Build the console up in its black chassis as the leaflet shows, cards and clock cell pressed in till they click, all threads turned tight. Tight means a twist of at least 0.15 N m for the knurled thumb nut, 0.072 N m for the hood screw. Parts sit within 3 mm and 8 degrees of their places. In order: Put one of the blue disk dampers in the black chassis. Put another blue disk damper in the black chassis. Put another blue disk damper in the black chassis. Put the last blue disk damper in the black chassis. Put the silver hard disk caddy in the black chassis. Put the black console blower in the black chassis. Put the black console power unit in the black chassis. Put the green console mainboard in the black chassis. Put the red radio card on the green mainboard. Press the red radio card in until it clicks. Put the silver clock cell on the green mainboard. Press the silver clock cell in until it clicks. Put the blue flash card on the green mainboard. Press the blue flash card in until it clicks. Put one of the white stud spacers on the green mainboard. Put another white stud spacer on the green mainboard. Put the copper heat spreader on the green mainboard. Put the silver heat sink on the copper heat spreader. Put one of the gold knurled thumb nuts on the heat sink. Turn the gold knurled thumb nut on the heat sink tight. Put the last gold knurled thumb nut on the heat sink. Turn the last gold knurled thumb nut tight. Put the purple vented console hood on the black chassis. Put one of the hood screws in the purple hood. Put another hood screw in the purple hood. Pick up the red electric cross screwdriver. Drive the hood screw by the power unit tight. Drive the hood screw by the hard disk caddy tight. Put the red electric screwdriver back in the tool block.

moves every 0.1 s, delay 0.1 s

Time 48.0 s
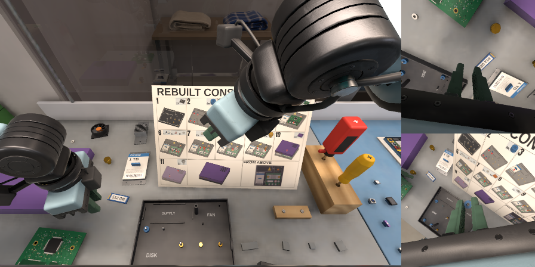C547 R503562304464587535570500572013e599513289 L438606291498600500473499596017e367544266 E500547

R453509463
R455519465
R464536472e448503510
R476551481e457516511
R489558491e471528512 Le499498499
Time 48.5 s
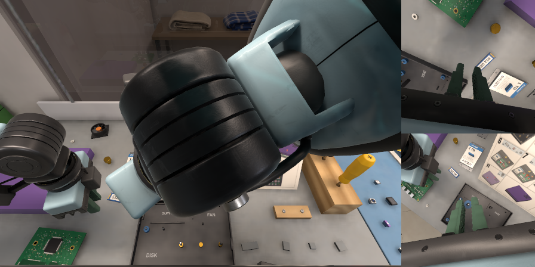C547 R479571285465587535570500572013e569508296 L439606291498600500473499596017e367544266 E500548

R497561497e481535513
R501562500e486539512
R501560500e487540510
R501560500e488542508
R501556500e490541505
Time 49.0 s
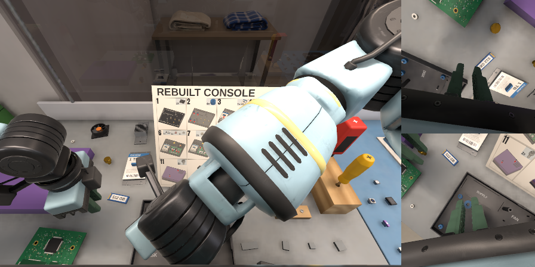C547 R476603283464587534569501572013e556527302 L438606291498600500473499596017e367544266 E500548

R501542500500499500500e493532502
R501527500e497519501
R501514500e498511500
hold
hold
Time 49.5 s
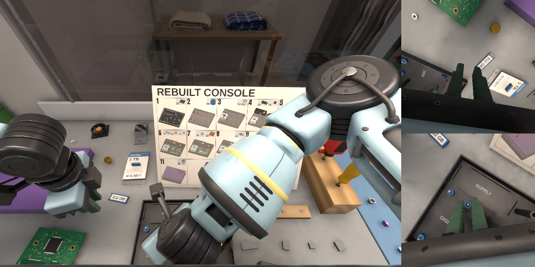C547 R476623283464587534569501573013e553541303 L438606291498600500473499596017e367544266 E500548

R500500500
hold
R500501500
R499503500
R499505500
R500507499
hold
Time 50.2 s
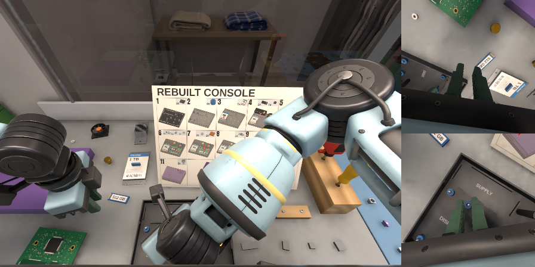C547 R476624283464587534569501573013e553543304 L438606291498600500473499596017e367544266 E500547

hold
hold
R500506501
R500511500500500500510
R500508500500500500504
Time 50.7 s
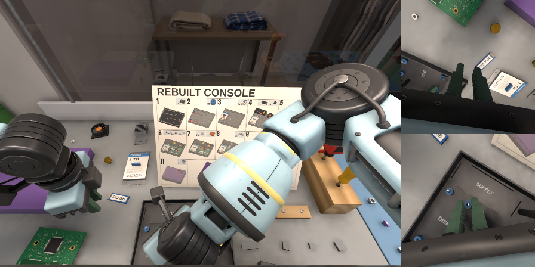C547 R476627283464587534569501572013e553545304 L438606291498600500473499596017e367544266 E500547

hold
R500501500
R500499500
R500492500
R500482500e501484500
